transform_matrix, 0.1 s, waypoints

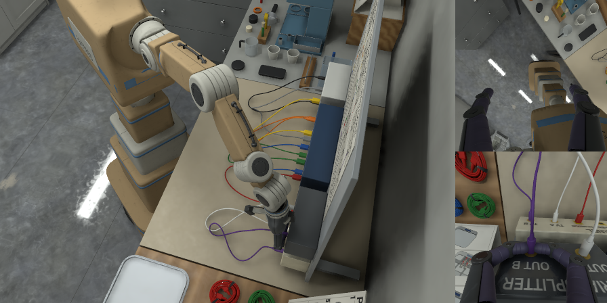R 49 -826 159, 13 -16 -98, 79 62 0, 6, tips 0 -11 129, 0 11 130. L 357 198 486, 0 0 -100, 0 -100 0, 126, tips 0 75 146, 0 -74 147. Base. Camera -297 -1099 1177, 31 48 -82, 82 -57 -3
right matrix: -0.603 0.787 0.131 0.049 0.770 0.617 -0.164 -0.826 -0.209 0.002 -0.978 0.159; gripper: 0.006; thumb: 0.000 -0.011 0.129; index: 0.000 0.011 0.130
left matrix: 1.000 0.001 -0.002 0.357 0.001 -1.000 0.001 0.198 -0.002 -0.001 -1.000 0.486; gripper: 0.126; thumb: 0.000 0.075 0.146; index: 0.000 -0.074 0.147
base: 0.000 0.000 0.000

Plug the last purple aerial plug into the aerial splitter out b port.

right matrix: -0.606 0.784 0.138 0.053 0.764 0.621 -0.173 -0.832 -0.221 0.000 -0.975 0.161; gripper: 0.000; thumb: 0.000 0.005 0.118; index: 0.000 -0.015 0.110
left matrix: 1.000 0.001 -0.002 0.357 0.001 -1.000 0.000 0.198 -0.002 0.000 -1.000 0.486
